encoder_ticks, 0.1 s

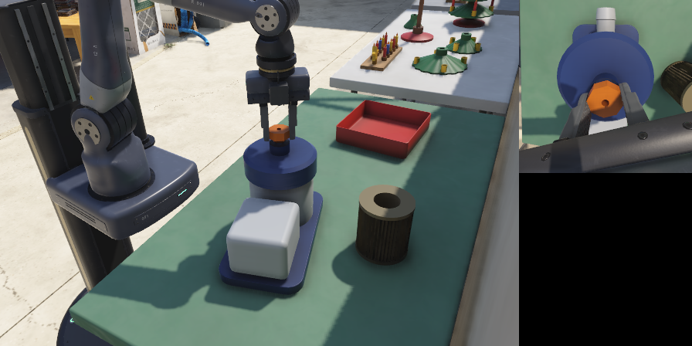R joints -17 20 83 0 77 67, 463 121 210, 0 -1 -100, 77 64 0, 38. Torso joints 412. Camera 903 -472 605, -54 64 -55, 79 61 -6
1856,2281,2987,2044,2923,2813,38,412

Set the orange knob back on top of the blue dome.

1857,2281,2991,2048,2918,3124,0,412
